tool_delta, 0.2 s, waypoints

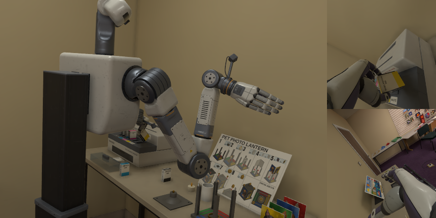R 387 108 1064, 93 36 10, 11 0 -99, 96, tips 15 -12 123, 21 106 124, 4 106 125, -13 107 122, -28 104 102. L -101 418 1794, -17 84 52, -40 42 -82, 28, tips 15 -16 124, 15 -74 125, 6 -45 63, -10 -43 56, -22 -42 51. Base. Camera 632, 1 15 99, 100 -7 0

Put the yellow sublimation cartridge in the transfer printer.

R499500500 L470473519499478529484t501484497i502514497m500500500r500501501l501500500 B500500500
